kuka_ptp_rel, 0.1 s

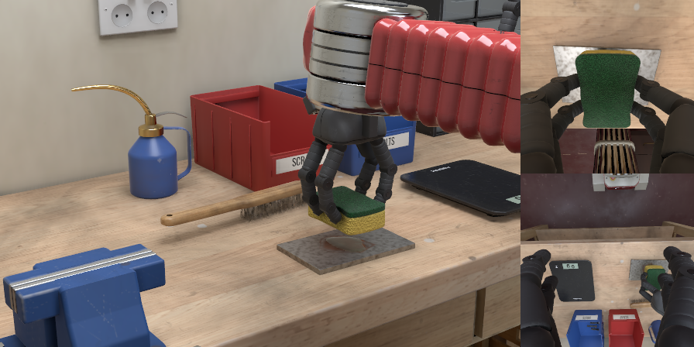R joints 120 32 -93 97 114 -98 -24, 473 -121 282, 0 0 -100, 0 100 0, 126, tips 18 -74 147, 18 74 147, -18 74 147, -18 -74 147. L joints 95 6 -97 49 -85 85 -48, 651 48 65, 0 0 -100, -2 -100 0, 52, tips 18 34 147, 18 -34 147, -18 -34 147, -18 34 147. Torso joints 433. Camera -183 748 459, 79 -53 -31, -56 -83 -1

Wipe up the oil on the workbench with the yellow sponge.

L: PTP_REL {A1 -0.71, A2 -0.16, A3 -0.23, A4 -0.27, A5 -0.32, A6 -0.67, A7 -0.08}
L: GRIP(37.4)
